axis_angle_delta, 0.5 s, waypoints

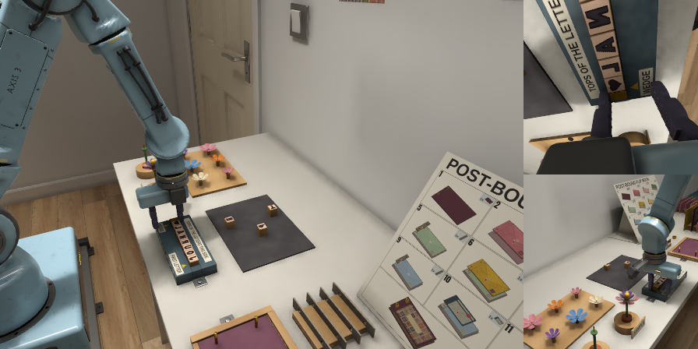R 404 84 36, 0 -1 -100, -100 1 0, 45. Camera 269 -642 549, 37 78 -49, 90 -43 -1

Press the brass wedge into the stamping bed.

position: 0.2 0.0 2.5; rotation: 0.71 0.66 0.25 0.1; gripper: 4.5
